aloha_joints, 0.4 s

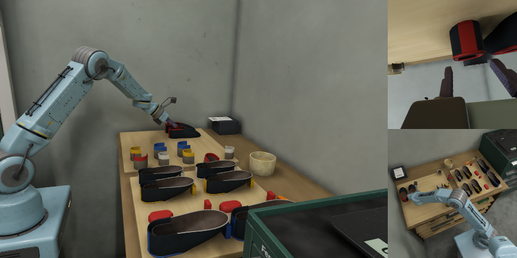R joints -32 39 14 90 -93 45 -91, 631 367 81, 77 0 -64, -1 100 -1, 65. Torso joints 345. Camera 357 -820 416, 29 92 -28, 96 -29 3
[-0.558, 0.677, 0.243, 1.563, -1.615, 0.783, -1.581, 0.90, 0.345]

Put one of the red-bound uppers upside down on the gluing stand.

[-0.562, 0.704, 0.231, 1.559, -1.645, 0.767, -1.540, 0.90, 0.344]
